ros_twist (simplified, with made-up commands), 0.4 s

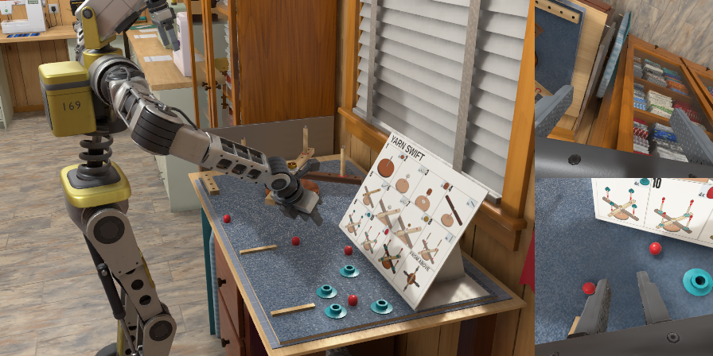R 413 -477 122, 58 24 -78, 38 -93 0, 31. L 324 340 437, 26 0 -97, 0 100 0, 110. Base. Camera -227 -1614 778, 38 84 -39, 90 -43 -2

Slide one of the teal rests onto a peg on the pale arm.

right_twist: {linear: {x: 0.077, y: -0.199, z: -0.054}, angular: {x: 0.02, y: -0.06, z: -0.04}}
right_gripper: {position: 0.035}
left_twist: {linear: {x: 0.000, y: 0.000, z: 0.000}, angular: {x: 0.00, y: 0.00, z: 0.00}}
left_gripper: {position: 0.110}
cmd_vel: {linear: {x: 0.000, y: 0.000}, angular: {z: 0.000}}
